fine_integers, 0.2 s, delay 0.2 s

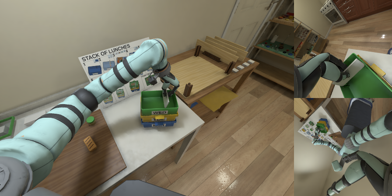R 139 -453 630, 38 83 41, -28 53 -80, 81, tips 13 -10 103, 18 89 104, 3 90 105. L 501 51 188, -4 21 -98, -34 92 21, 0, tips 14 -33 104, 22 -43 105, 6 -45 105. Base. Head 16 42. Camera 135 21 571, 63 21 -75, 28 -96 -4
13945,-45308,62955,-10249,5091,603,8060,1263,-1035,10330,1781,8898,10428,342,8963,10528,50055,5085,18779,5497,-30698,-3349,0,1394,-3267,10447,2157,-4317,10533,557,-4463,10531,0,0,0,2810,7272

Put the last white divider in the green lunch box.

13902,-45229,62982,-10251,5085,599,8060,1258,-1031,10331,1785,8896,10429,337,8961,10529,49716,6145,18375,5811,-31226,570,0,1740,-5002,9737,1739,-3267,10056,458,-3613,10097,1,-3,0,2801,7264
